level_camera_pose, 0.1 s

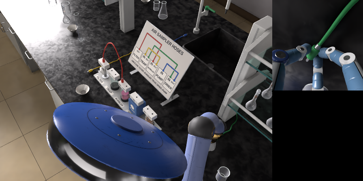R 346 1317 688, -17 98 -4, 69 9 -72, 10, tips 0 -21 149, 7 6 146, -8 6 147. Base. Camera 2152, 0 76 66, 100 0 0
R587829422483598496569509428010t500500500i500500500m500500500 B500500500

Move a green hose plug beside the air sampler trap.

R586829422483598495569508428000t500527484i501485496m505484493
